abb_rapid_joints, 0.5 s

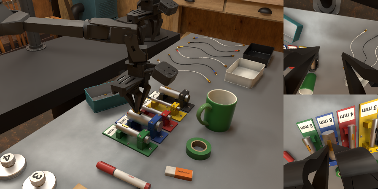R joints 41 48 47 -3 80 34, 506 -103 69, 10 1 -100, -12 99 0, 7. L joints 52 18 81 -4 81 51, 348 127 157, 6 4 -100, 3 100 4, 50. Camera 885 -531 476, -55 64 -54, 76 65 1
T_ROB_R: MoveAbsJ [40.5,47.7,47.4,-3.2,80.3,34.3], vmax, fine, tool0;
T_ROB_R: g_MoveTo 6.8;
T_ROB_L: MoveAbsJ [51.8,18.1,80.9,-4.1,80.5,50.7], vmax, fine, tool0;
T_ROB_L: g_MoveTo 50.3;

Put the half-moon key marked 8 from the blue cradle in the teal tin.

T_ROB_R: MoveAbsJ [43.8,39.7,57.6,-3.8,77.8,38.1], vmax, fine, tool0;
T_ROB_R: g_MoveTo 0.0;
